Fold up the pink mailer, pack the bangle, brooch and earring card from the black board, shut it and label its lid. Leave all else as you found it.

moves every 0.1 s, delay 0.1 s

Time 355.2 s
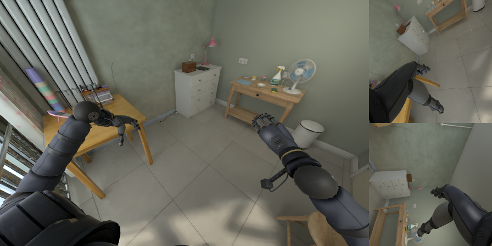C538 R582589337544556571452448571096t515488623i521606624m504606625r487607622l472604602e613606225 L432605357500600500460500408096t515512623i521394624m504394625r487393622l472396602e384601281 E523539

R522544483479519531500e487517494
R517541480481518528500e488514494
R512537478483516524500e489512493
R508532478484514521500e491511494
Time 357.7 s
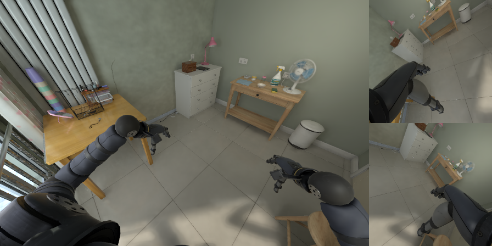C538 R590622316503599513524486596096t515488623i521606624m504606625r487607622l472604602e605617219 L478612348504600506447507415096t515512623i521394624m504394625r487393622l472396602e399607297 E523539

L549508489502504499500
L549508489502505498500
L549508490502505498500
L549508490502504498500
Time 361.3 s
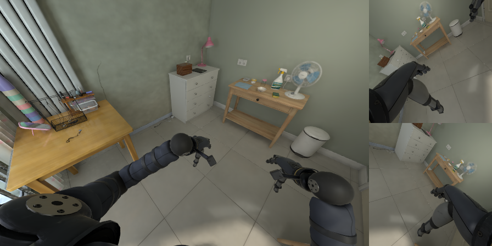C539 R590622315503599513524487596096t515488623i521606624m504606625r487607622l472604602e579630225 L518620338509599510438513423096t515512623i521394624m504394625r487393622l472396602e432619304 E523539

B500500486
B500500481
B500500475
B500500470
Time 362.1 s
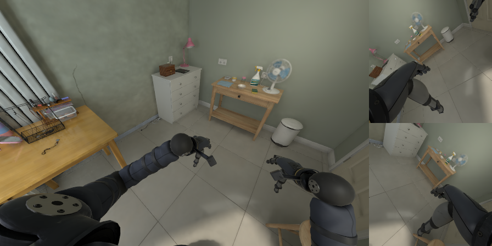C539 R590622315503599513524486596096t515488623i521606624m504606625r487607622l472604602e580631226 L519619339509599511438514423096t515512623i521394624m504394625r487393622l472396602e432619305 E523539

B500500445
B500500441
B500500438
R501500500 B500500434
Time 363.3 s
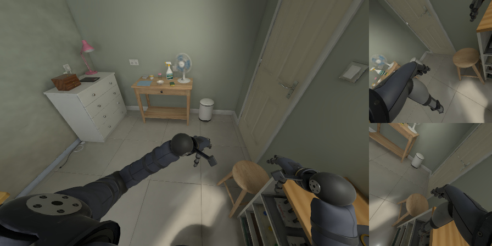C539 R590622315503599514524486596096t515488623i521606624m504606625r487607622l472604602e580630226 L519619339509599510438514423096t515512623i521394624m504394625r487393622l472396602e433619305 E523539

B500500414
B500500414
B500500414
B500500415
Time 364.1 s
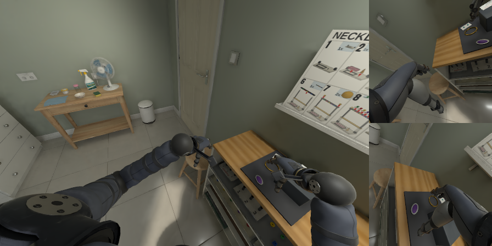C539 R590622315503599514524486596096t515488623i521606624m504606625r487607622l472604602e580630224 L519619339509599511438514423096t515512623i521394624m504394625r487393622l472396602e435619307 E523539

B500500422
B500500424
B500500427
B500500431
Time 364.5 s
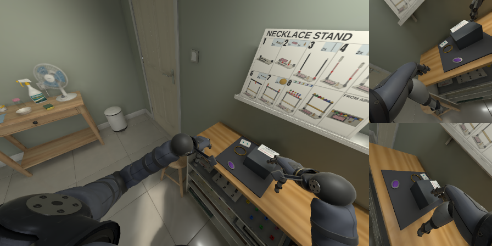C538 R590622315503599514524486596096t515488623i521606624m504606625r487607622l472604602e580630226 L519619339509599511438514423096t515512623i521394624m504394625r487393622l472396602e433619305 E523539

B500500435
B500500438
B500500442
B500500446
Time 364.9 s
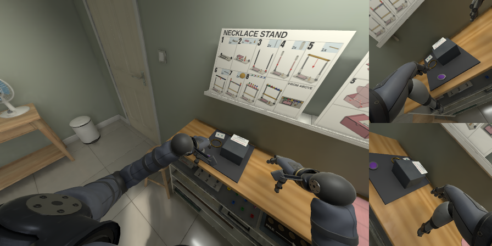C538 R590622315503599514524486596096t515488623i521606624m504606625r487607622l472604602e580630226 L519619339509599511438514423096t515512623i521394624m504394625r487393622l472396602e433619305 E523539

L499500500 B500500451
B500500456
R499500501 B500500461
B500500466
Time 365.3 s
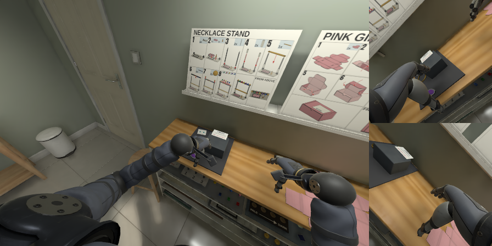C538 R590622315503599514524486596096t515488623i521606624m504606625r487607622l472604602e580630227 L519619339509599511438514423096t515512623i521394624m504394625r487393622l472396602e432619305 E523539

B500500471
B500500476
B500500481
L499499500 B500500487
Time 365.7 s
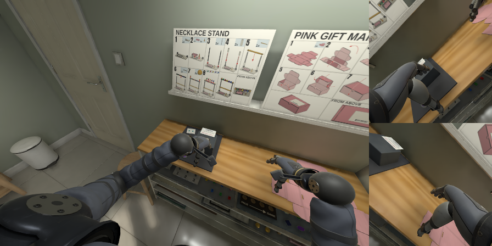C538 R590622316503599514524486596096t515488623i521606624m504606625r487607622l472604602e580630227 L519619339509599511438514423096t515512623i521394624m504394625r487393622l472396602e432619305 E523539

R499500501 B500500493
L499500501
R499500500
hold
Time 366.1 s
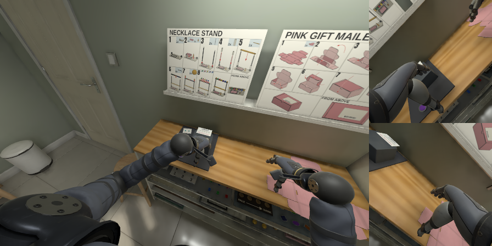C538 R590622316503599514524486596096t515488623i521606624m504606625r487607622l472604602e580630227 L518619339509599511438514423096t515512623i521394624m504394625r487393622l472396602e432619305 E523539

hold
hold
Rt500498500i500503499m500501500
Rt500491496i500511495m500507497r500504498l500501499
Rt500483491i500522487m500515491r500509495l499507496
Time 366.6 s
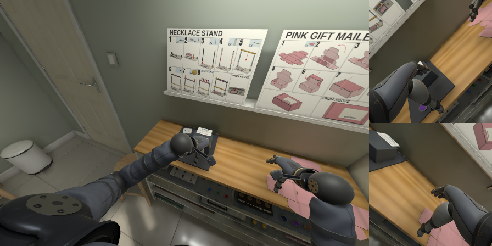C538 R590622316503599514524486596096t515485622i521609623m504608625r487607621l472604602e580631227 L518619339509599511438514423096t515512623i521394624m504394625r487393622l472396602e432619305 E523539

Rt502479486i500519487m500517488r500519488l499511492
Rt502483487i500515487m500517487r500519486l498519484
Rt501491491i500504494m500511491l499514487
Rt497497496i500504495m500506494r500507493
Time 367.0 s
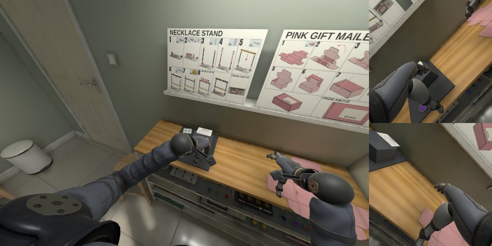C538 R590622316503599514524486596096t517464608i521628609m504628611r487628608l471620590e580631227 L518619339509599511438514423096t515512623i521394624m504394625r487393622l472396602e432619305 E523539

Rt498499498l499504495
Ri500502498m500501499l499504495
hold
Li501500500r500516501l500505502
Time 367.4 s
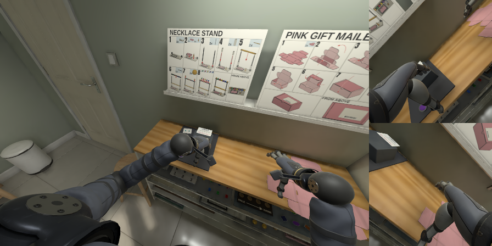C538 R590622316503599514524486596096t515464606i521630607m504630608r487630604l470623586e580631227 L518619339509599511438514423096t515512623i521394624m504394625r487393622l472396602e432619305 E523539

Rl499502497 Li502500500m501500500r500543492l502529507
Lm502500500r502563465l506558492
Li502500500r503550448l507560464
Lr503524456l505535455
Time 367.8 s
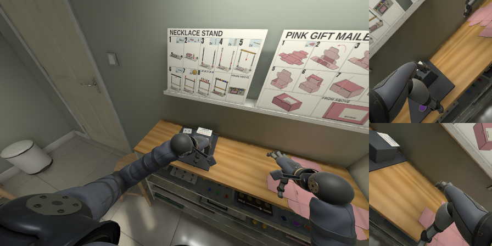C538 R590622316503599514524486596096t515464606i521630607m504630608r487630604l470623586e580631227 L518619339509599511438514423096t515512623i523395624m506394625r489456591l477452596e432619305 E523539

Lr501504478l501508466
Ll500499488
Lr500500496l501500494 E499500
E486504
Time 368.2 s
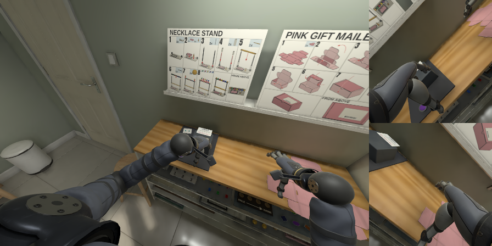C538 R590622316503599514524486596096t515464606i521630607m504630608r487630604l470623586e580631227 L518619339509599511438514423096t515512623i524395624m506394625r490460569l479461563e432619305 E523539

Ll500500498 E458513
Ll500500499 E426523
E402530
E398532
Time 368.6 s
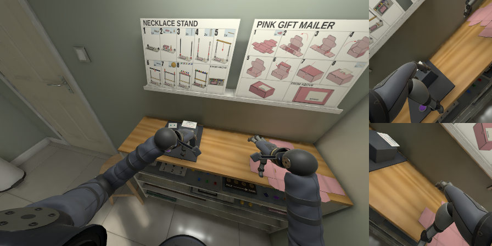C543 R565620337500599514499486599096t515464606i521630607m504630608r487630604l470623586e578629249 L490618342506599512460514410096t515512623i524395624m506394625r490460566l479461560e415617287 E509543

E414526
E446517
hold
hold
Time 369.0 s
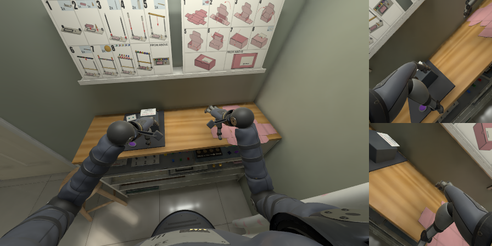C548 R530618354496599513469486594096t515464606i521630607m504630608r487630604l470623586e568627273 L457616336502599514488514402096t515512623i524395624m506394625r490460566l479461560e401616262 E492549

hold
hold
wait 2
R518508511499500499500
R535517521498499498500
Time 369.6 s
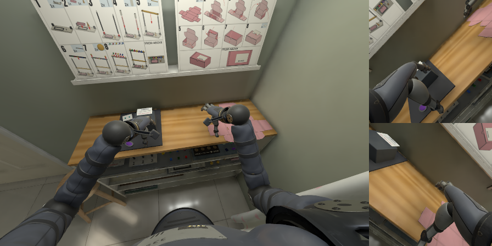C548 R532619356496599513469487594096t515464606i521630607m504630608r487630604l470623586e570627273 L456616336502599514489514402096t515512623i524395624m506394625r490460566l479461560e401616261 E491549

R543521525497499498500
R543521526497499498500
R542519525498499498500
R542519525498499498500
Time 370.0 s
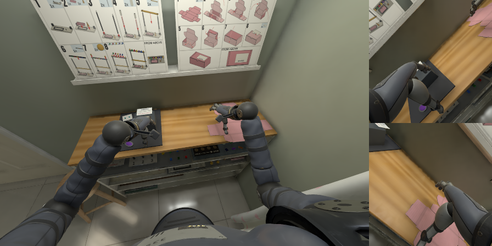C548 R548628365499600508467492594096t515464606i521630607m504630608r487630604l470623586e579623275 L456616335502599514489514402096t515512623i524395624m506394625r490460566l479461560e401615261 E491549

R542520525498499497500
R542520525498499497500
R542520525498499498500
R541519525498499498500
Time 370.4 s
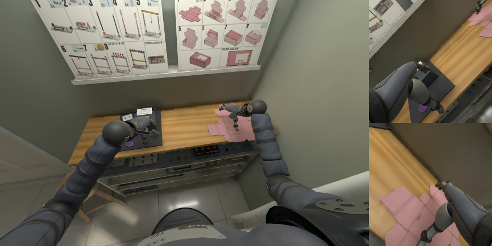C548 R569637377502600504465497594096t515464606i521630607m504630608r487630604l470623586e585618280 L456616335502599514489514402096t515512623i524395624m506394625r490460566l479461560e401616261 E491549

R541519524498499498500
R538518523498499498500
R524511514
R508504504500500499500
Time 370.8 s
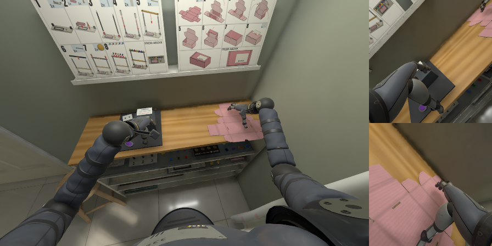C548 R584644386504600501463501593096t515464606i521630607m504630608r487630604l470623586e589611287 L456616335502599514489514402096t515512623i524395624m506394625r490460566l479461560e401615261 E491549

hold
hold
hold
R500509500 Lt500496501i500507501m500504500
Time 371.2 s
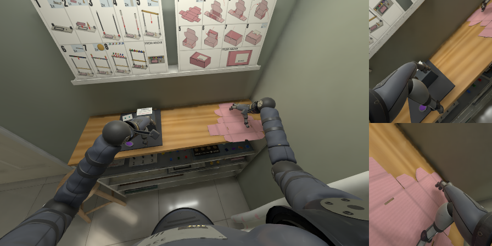C548 R585645386505600501463501593096t515464606i521630607m504630608r487630604l470623586e589611287 L456616335502599514489514402096t515512623i524395624m506394625r490460566l479461560e401615261 E491549

R500517500 Lt500488501i500515501m500512500
R499520499e493506497 Lt500489501i500514501m500512500
R498518498 Lt500487500i500511500m500512500
R491513496 Lt500488500i500510500m500512500
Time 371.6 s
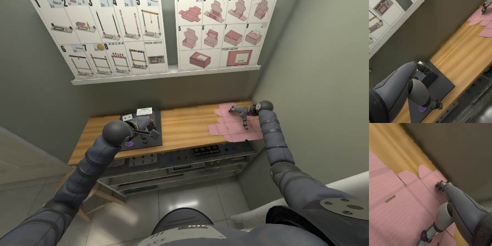C548 R585650387504600502463499593096t515463606i521630607m504631607r487630604l470623586e587613286 L456616336502599514489514402080t515501624i524409626m506405625r490460566l479461560e401615261 E491549

R483512494498499499500 Lt500489500i500504500m500511500
R475511492t504501501m502497502 Li500504500m500505500
R470511490m503497503 Lt500499500i500501500
R467511489498499500500t507501502i501499501m503496503 Lt500492500i500505500m500503500r500499498l500500499
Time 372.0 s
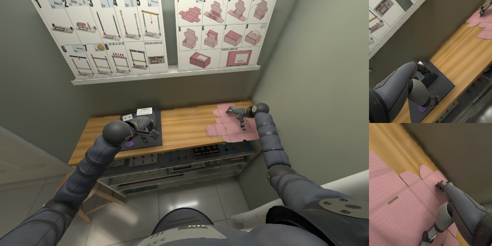C548 R576651385505600504463499593096t511463605i520631606m502633606r487630604l470623586e584616284 L456616336502599514489514402059t515490624i524416626m506415625r490460566l479461560e401616262 E491549

R464511488 Lt500499500i500502500m500502500r500499500l500500499
R462511487t508501502i501498501m503495504 Lt500492500i500503500m500504500r500500499
R460511487497499500500t508501502 L504502501t500503500i500499500m501500500r500500501l500500501
R460511487t508501502m503494504 L521509498
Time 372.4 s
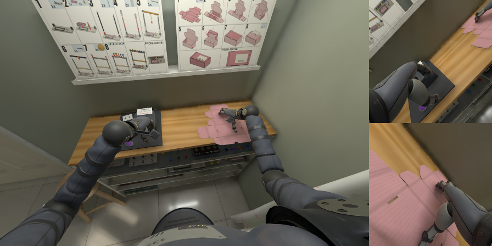C548 R561651381506600503462499592096t514463605i521630606m503633606r487630604l470623586e579620281 L457616336502599514489514402051t515485624i524419626m506418625r490460566l479461559e402616262 E491549

R459511487498499501500 L539517494499499500500m500499500
R460511487498498501500t506502502m504493505 L548521491t500502500
R461511487m503493505 L550522491
R461511487498499500500i501499501m503492505 L549522491500499500500
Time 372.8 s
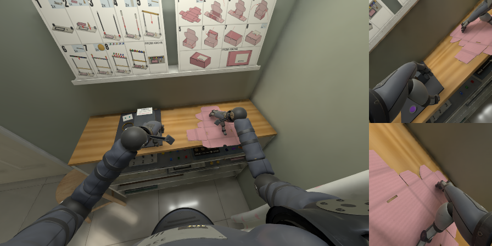C548 R546651377505600504461499592096t516463605i521630607m504633607r487630604l470623586e572624279 L473623332502599513490513401056t515489624i524418626m506418625r490460566l479461560e415622263 E491549

R462511487t505502503e478508493 L548521492
R465511488t505503503i501499501m503491505 L548521492499499500500
R468511489498499500500e490504497 L545520492499499500500
R473511490e499501499 L528512495
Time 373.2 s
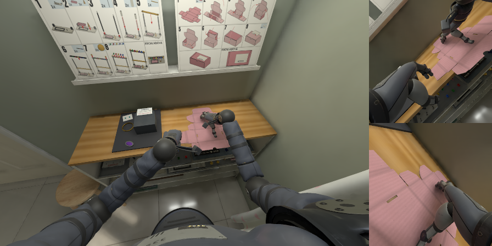C548 R532651373505600504460498592096t516463605i521629607m504632607r487630604l470623586e565626278 L494632328501599513491513401056t515489624i524418626m506418625r490460566l479461560e431626263 E491549

R478511492m503490505e498501499 L510504499
R485506494
R492500496
R498491498498499499500t503504503m503491505
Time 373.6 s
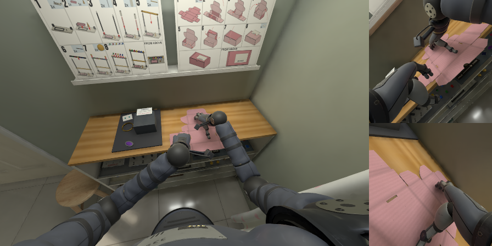C548 R525650370505600503460499591096t519464606i522629608m505629609r487630604l470623586e565626278 L499634326501599513492513401056t515489624i524418626m506418625r490460566l479461560e433626262 E491549

R504484499499498500500t500503502i499501499m502493504
R519484504501494502500t497499499m499501500
R534490508503489503500t496498498m497506497
R542495511504486504500t496497498m497507496
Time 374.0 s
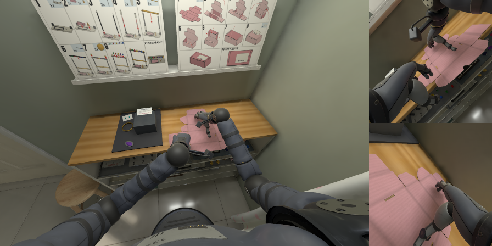C548 R530645371503600504453498588096t518466608i521630607m506624612r487630604l470623586e572623279 L499634326501599513491513401056t515489624i524418626m506418625r490460566l479461560e433626262 E491549

R544497513505484504500 L504501502
R543497514505484504500 L516504510
R542497514505485505500 L529507518e523494515
R542498515505485505500 L536509522e524488524
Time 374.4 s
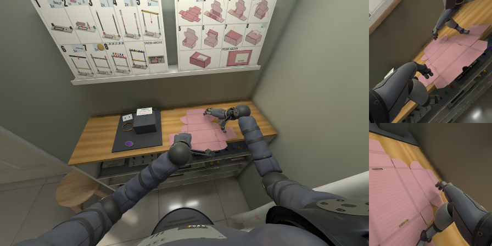C548 R550643377494599512433487573096t515463606i521630607m504630608r487630604l470623586e585617281 L506635331501599512491512401056t515489624i524418626m506418625r490460566l479461560e438625266 E491549

R542498515505484504500m500501500 L538509522e518481532
R539497516504484504500 L537508522e515474537
R537497516504484504500 L533507521e514473535
R537497517505484504500 L519504513e509483521
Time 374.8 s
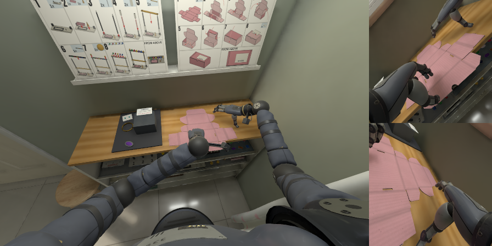C548 R565642383486598515420479556096t515463606i521630607m504631608r487630604l470623586e591609289 L520639339501599512491512401056t515489624i524418626m506418625r490460566l479461560e446615280 E491549

R535497515505485504500 L506501504e503494507
R521497508503491503500
R506499502 L499500499
R500501499500500499500
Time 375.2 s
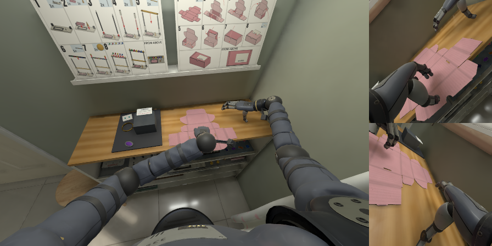C548 R577641388477596518413472540096t515463606i521630607m504631608r487630604l470623585e591600298 L523639341501599512491512401056t515489624i524418626m506418625r490460566l479461560e446613282 E491549

hold
hold
hold
hold
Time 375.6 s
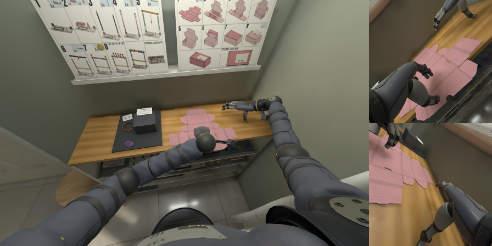C548 R577641388478596518413472540096t515463606i521630607m504631608r487630604l470624585e591600297 L523640341501599513491513401056t515489624i524418626m506418625r490460566l479461560e446613282 E491549

Rt504503505i505504498m501495507r496500503l491502497
Rt504503506i505507496m501496506r496500502
Rt503503506i504507496m501498505r497501501
Rt499503503i502506495m500504500r499504499l498501499
Ri501506495m500505499
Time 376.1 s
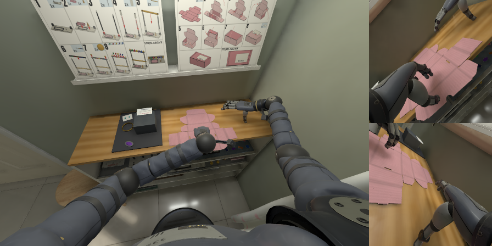C548 R577641388478596518413472541096t519470615i526637602m505629614r484632606l461625584e591600297 L523640341501599513491513401056t515489624i524418626m506418625r490460566l479461560e446613282 E491549

Ri501505495m500505499r500504498
Ri500504497m500505499r499505497l500499501
Ri500502498m500505499r499505496
Rm500505498r499505497l500499502
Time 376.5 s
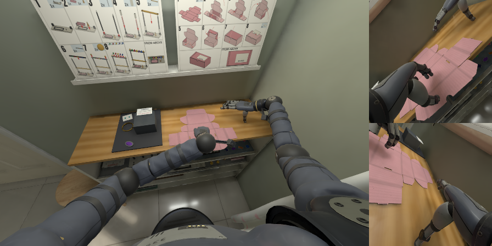C548 R577641388478596518413472541096t517468613i527643597m505636613r483639603l461624584e591600297 L523640341501599513491513401056t515489624i524418626m506418625r490460566l479461560e446613282 E491549

Rm500505498r500504497
Rm500505498r500504497
Rm500505498r500503497l500501499
Rm500505498 L500501500
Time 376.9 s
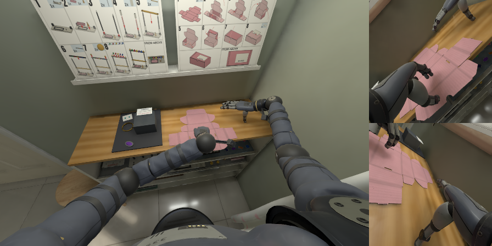C548 R577641388478596518413472541096t517468613i527643597m505641610r483643599l462623586e591600297 L523640341501599513491513401056t515489624i524418626m506418625r490460566l479461560e446613282 E491549

R504500497500502500500m500505497 L500510501500502500500e495497503
R507501495500503500500m500505496 L501518501501504500500e490494507
R505501496500503500500m500505496 L500517500506503501500e488495507
Rm500505496 L500511498512501502500e490495506
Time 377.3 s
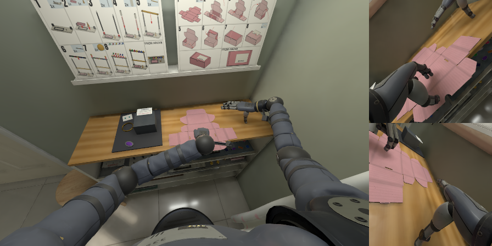C548 R579641387478596518414472543096t517468613i527643597m505648606r482644598l461625584e593602295 L523645341501599514488514402057t515489624i524418626m506418625r490460566l479461560e443611284 E491549

L500506496516500502500e492496504
Rm500503497 L500505495518500502500t500499500e495500499
L500506496518500502500e498505495
Rm500501499 L500506496518500502500t500499500m501500500e500506495
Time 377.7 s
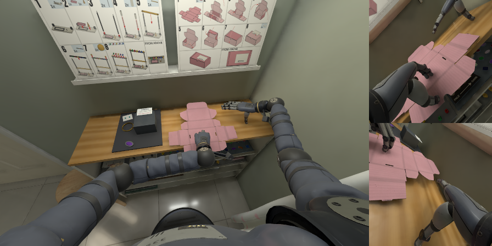C548 R579641387479596519414472544096t517468613i527643597m505653602r482644598l461625584e593602295 L524646341499592538487538408057t515489624i524418626m506417625r490460566l479461560e441611285 E491549

L500506497518500503500e501503498
L499507498519500503500e503502498
L499507498519499502500e505504495
R498501501500499500500 L499507499517500502500m500501501
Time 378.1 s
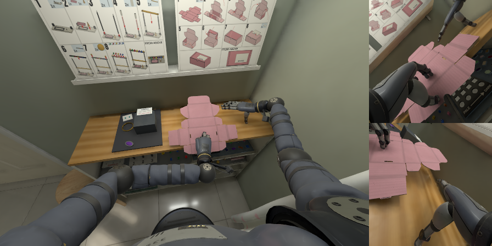C548 R579641387479596519414472544096t517468613i527643597m505653602r482644598l461625584e593602295 L524646340495576565485564424057t514489624i524418626m507417625r490460566l479461560e442612283 E491549

R486501502500495500500 L499506501511500501500
R473501503500492500500 L499504502
R467501504500491500500
R466501505500490500500 Lt502500500
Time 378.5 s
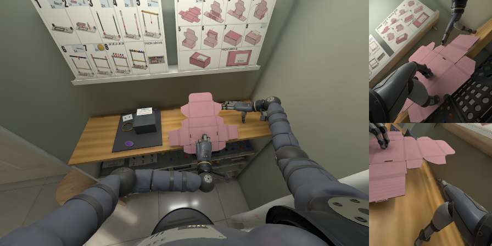C548 R571641388477596517411472536096t517468613i527643597m505653602r482644598l461625584e589602298 L524646339495569572484571431056t514489624i524418626m506417625r490460566l479461560e443613282 E491549

R466500504500490500500 Lm500502500
R468500504500491500500 L499504504498500500500
R480501503499494500500 L498503505492500499500
L498503507486500498500t503499501
